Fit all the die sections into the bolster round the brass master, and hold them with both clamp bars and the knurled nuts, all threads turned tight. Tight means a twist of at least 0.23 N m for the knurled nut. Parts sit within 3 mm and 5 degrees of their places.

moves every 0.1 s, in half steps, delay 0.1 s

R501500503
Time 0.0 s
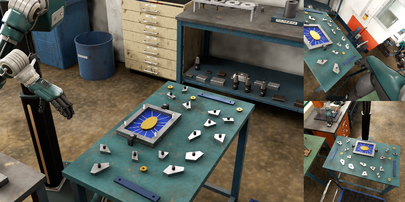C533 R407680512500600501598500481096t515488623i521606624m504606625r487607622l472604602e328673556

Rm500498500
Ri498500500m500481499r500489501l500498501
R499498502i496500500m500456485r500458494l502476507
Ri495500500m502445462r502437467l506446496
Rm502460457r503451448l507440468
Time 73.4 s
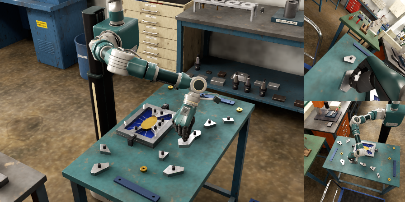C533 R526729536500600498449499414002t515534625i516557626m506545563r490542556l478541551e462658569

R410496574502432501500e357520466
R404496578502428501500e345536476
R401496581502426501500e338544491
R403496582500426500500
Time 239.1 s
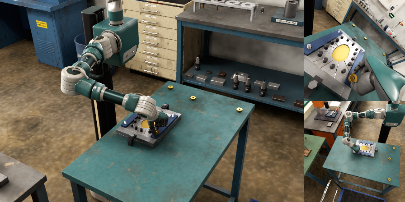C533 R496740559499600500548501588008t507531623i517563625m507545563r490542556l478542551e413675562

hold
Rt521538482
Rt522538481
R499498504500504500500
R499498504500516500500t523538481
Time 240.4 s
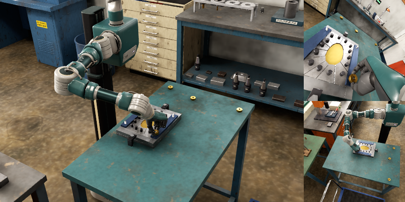C533 R496739560500600499570501572008t507530623i518563625m507545563r490543556l478541551e405676564

hold
hold
R501498504500518500500
R501498504500528500500
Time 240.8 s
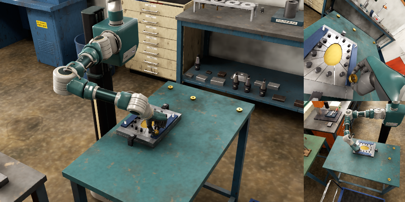C533 R496739560500600500572500569008t507530623i518563625m507545563r490543556l478541551e404676564

R499496504500524500500
hold
hold
hold
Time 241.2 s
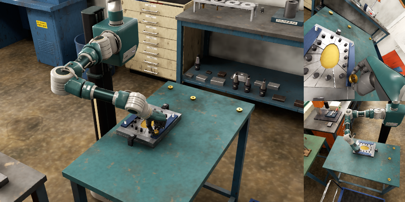C533 R496739560500600500580500560008t505530623i518562625m507545563r490543556l478541551e401676565

hold
hold
R500496500
R500496500498504499500
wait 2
R499496502500516500500
R501496503500528500500
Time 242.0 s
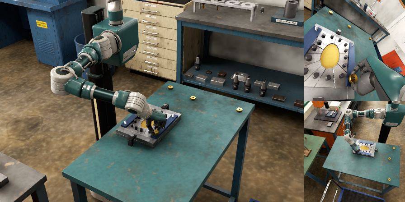C533 R496739560500600500580500560008t505530623i518562625m507545563r490543556l478541551e401676565

R499496504498524499500
hold
R499496502
hold
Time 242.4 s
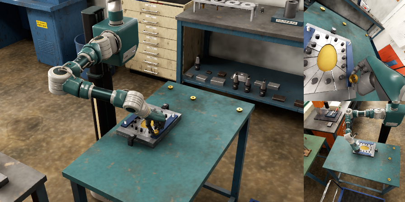C533 R496739560500600500586500551008t504531623i518562625m507545563r490543556l478541551e399676566

Rt517530489i502472487
Rt508511498i500491497
Rt501499500i500501500
Rt502498500i500502500
Rt502498500i500502500
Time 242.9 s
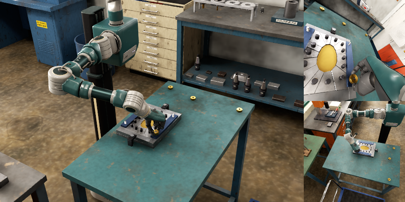C533 R496739560500600500587500550010t502529623i519563625m507545563r490543556l478541551e399676566

Rt501498500i500501500
R499498502500502500500t503494500i500505500m500500502r500499501l500499501
Rt507491501i498510500m500499506r500498504l501498503
Rt509494501i497510499r500499503l501498505
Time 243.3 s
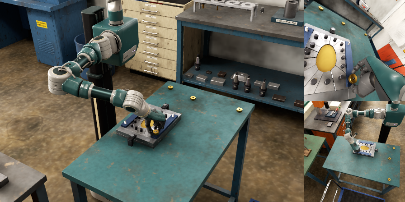C533 R496739560500600500587500549017t505524623i519568626m507544564r490542557l478541552e398676566

Rt507498501i497503500m499500506r500499507
Rt505501501i498498500m499500506
Rr500499505l500500502
Rm500500503r500500502
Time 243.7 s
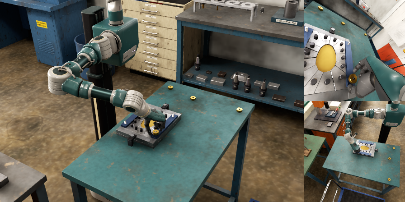C533 R496739560500600500587500549023t514521624i516573625m506543572r490540564l479539556e398676566

Rl500500502
Rr500500501
Rl501500502
hold
hold
hold
R499500504
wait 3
R499482502t501498500i500502500
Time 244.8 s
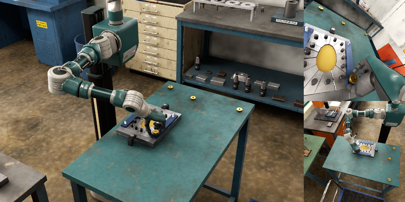C533 R496739560500600500587500549022t514521625i515572625m506543574r490540566l479539559e398677566

R502466505500498500500
R513456511500484500500
R526462518500464500500
R544476524500444500500e578478477
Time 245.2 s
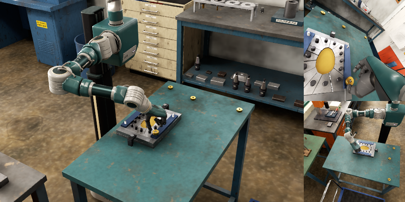C533 R498733561500600500584500555025t515519625i516574625m506544574r490540566l479539559e399676566

R557490531500428500500e605476474
R564496536500420500500e623476478
R563500537500416500500e630484487
R563498537501416498500
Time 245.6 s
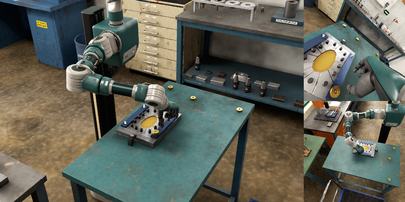C533 R509731567500600500546501589025t515519625i516574625m506544574r490540566l479539559e419672561

R563498537501416498500
R563498537500416500500
R565500538498414499500
R565500538498414499500
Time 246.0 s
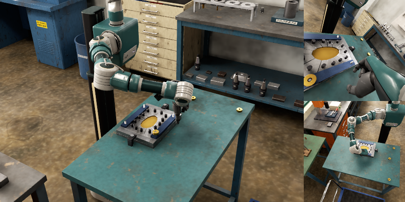C533 R524731575500600500480500598025t515519625i516574625m506544574r490540566l479539559e454670564

R563500537498416499500
R563500537500416500500
R563500537500416500500
R562500539500416500500e608488583
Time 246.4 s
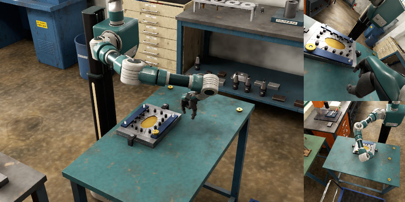C533 R536731581500600500433500574025t515519625i516574625m506544574r490540566l479539559e473671572

R563500537499416497500e602486588
R563498537499416497500e585490590
R561500537498416499500e576498591
R561500537498416499500e566498589
